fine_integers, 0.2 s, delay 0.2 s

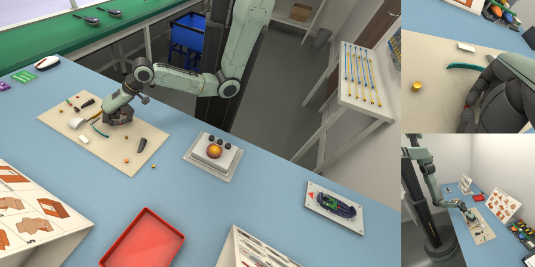R 240 -444 6, 0 0 -100, 36 -93 0, 0, tips 22 41 128, 25 68 130, 8 52 88, -14 48 78. Base. Camera 766 -152 621, -64 6 -76, -4 99 11
24012,-44425,562,30874,5735,21,0,2234,4134,12816,2454,6780,13024,813,5248,8841,-1366,4849,7833,0,0,0

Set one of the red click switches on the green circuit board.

24005,-44425,1063,30872,5735,21,14,2234,4528,12674,2454,6434,12886,817,5177,8172,-1365,4851,7324,27,1,-1
